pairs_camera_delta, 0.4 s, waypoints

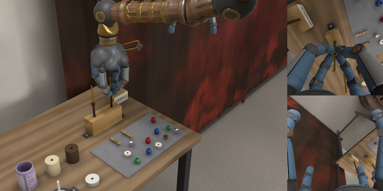R 184 -287 1488, 0 84 55, -73 37 -57, 195, tips 0 -110 179, 109 0 179, 0 109 179, -109 0 179. L -115 -21 1343, -1 84 55, 94 19 -28, 11, tips 0 14 179, 16 0 178, 0 -16 179, -15 0 179. Camera 852, 0 -84 -55

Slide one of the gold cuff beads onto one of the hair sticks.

R: position x=+0 y=+0 z=+0 rotation rx=+0.1 ry=+0.0 rz=+0.0 | L: position x=+0 y=-1 z=-1 rotation rx=+0.1 ry=+0.0 rz=+0.1 grip=-11 thumb thumb_x=+0 thumb_y=-5 thumb_z=-2 index index_x=-6 index_y=+1 index_z=-3 middle middle_x=+1 middle_y=+7 middle_z=-4 ring ring_x=+5 ring_y=+0 ring_z=-3
